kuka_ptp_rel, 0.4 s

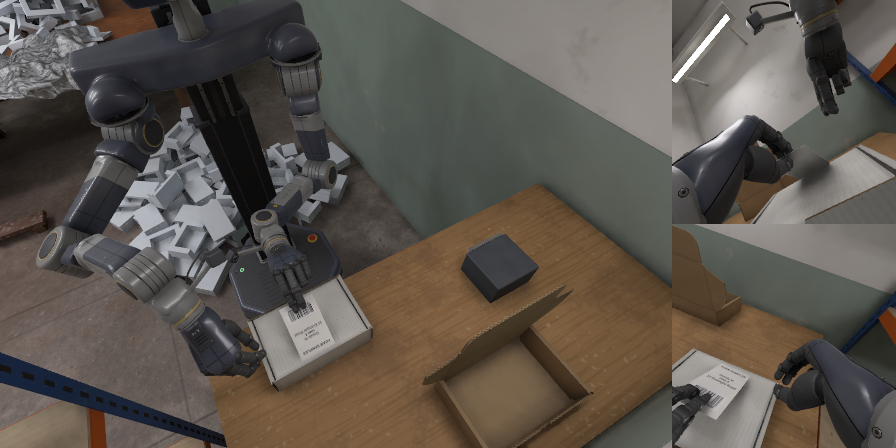R joints 40 74 -67 81 63 -65 41, 632 -141 1002, 3 37 -93, 100 1 4, 5, tips 15 37 124, 23 57 125, 6 57 125, -10 40 66, -22 39 60. L joints -17 16 -32 89 -84 -51 82, 569 -34 967, 89 2 -46, -46 -1 -89, 0, tips 15 -41 124, 24 -52 125, 6 -53 124, -10 -43 56, -22 -42 51. Torso joints 549. Base. Camera 905 -52 1643, -57 21 -79, 45 89 -8

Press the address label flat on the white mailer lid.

R: PTP_REL {A1 -0.11, A2 0.05, A3 0.05, A4 -0.21, A5 0.05, A6 0.02, A7 -0.10}
R: GRIP(5.1)
L: PTP_REL {A1 1.00, A2 -3.22, A3 -1.91, A4 -3.44, A5 -10.64, A6 -0.71, A7 10.38}
